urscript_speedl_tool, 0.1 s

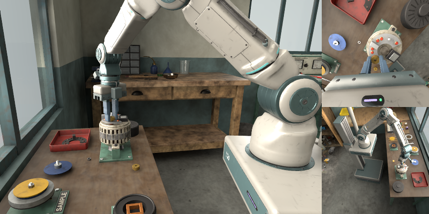R -175 260 782, -1 100 -1, 65 1 76, 22. Base. Camera 412, 1 27 96, 100 -2 0

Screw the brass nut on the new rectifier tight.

speedl(in_tool([0.000, 0.000, 0.000, 0.00, 0.00, 0.00]), a=5)
rq_move(254)
set_base([0.000, 0.000, 0.00])
